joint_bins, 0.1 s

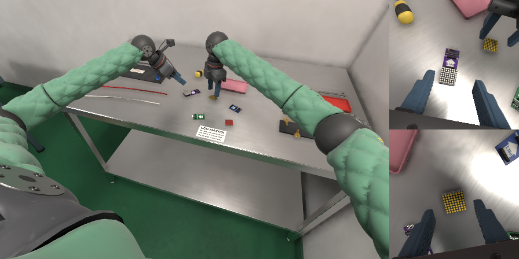R joints 72 -7 -73 64 65 -99 -74, 814 310 50, 0 -1 -100, -63 -78 0, 53. L joints 25 66 -20 111 78 -64 -10, 761 451 100, 51 -40 -77, -61 -79 1, 52. Torso joints 656. Camera 134 46 565, 60 32 -73, 47 -88 0

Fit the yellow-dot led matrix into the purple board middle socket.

127 128 127 127 127 129 127 122 128 128 128 128 128 128 128 121 128
